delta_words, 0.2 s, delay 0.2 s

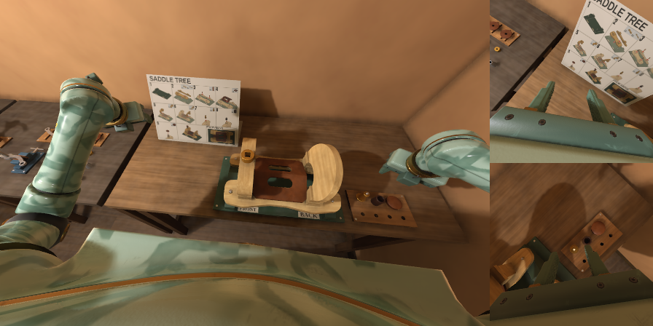R 463 443 246, 29 91 28, 78 -6 -62, 50. L -354 376 409, -16 79 60, 96 0 27, 62. Base. Camera 652, 0 84 55, 100 0 0

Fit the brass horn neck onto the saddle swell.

R right 5 down 73 tipaway 10 ccw 28 tipleft 1 L right 0 B500500500
